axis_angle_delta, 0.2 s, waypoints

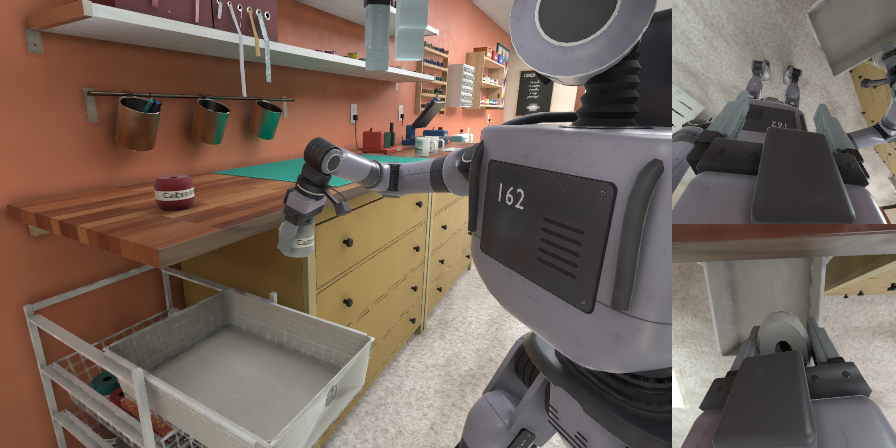R 425 -403 947, 30 -22 -93, -59 -81 0, 62. L 340 -28 1289, 0 0 -100, 0 -100 0, 94. Camera 506 429 1225, -20 -94 -28, -98 21 -1

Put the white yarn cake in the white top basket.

right position: 1.1 0.4 -5.1; rotation: 0.10 -0.10 -0.99 3.5; gripper: 5.8
left position: 0.0 0.0 0.0
